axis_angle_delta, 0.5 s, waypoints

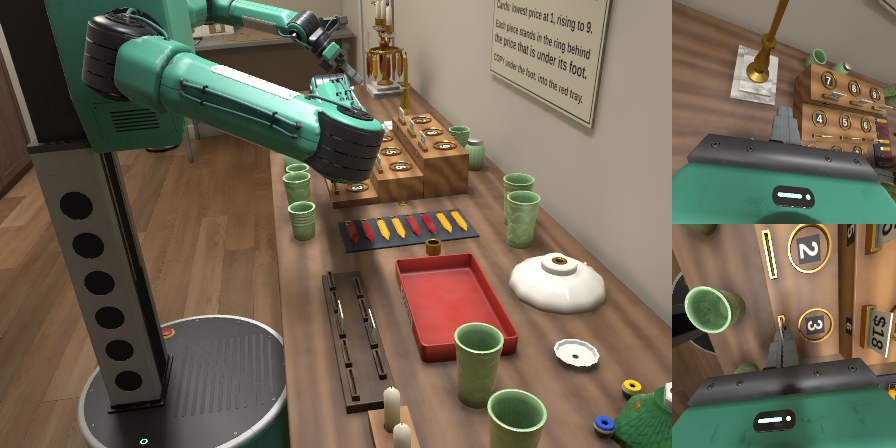R 434 -22 817, 1 17 -99, 100 0 1, 1. L 562 356 945, 66 -26 -70, -8 -96 27, 0. Base. Camera 304 -1229 1313, 9 89 -46, 99 -14 -6

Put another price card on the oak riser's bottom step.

right position: 0.1 0.2 -1.0; rotation: -1.00 0.05 -0.03 8.0; gripper: 0.0
left position: 0.0 0.0 0.0; gripper: 0.0
base: 0.0 0.0 0.0
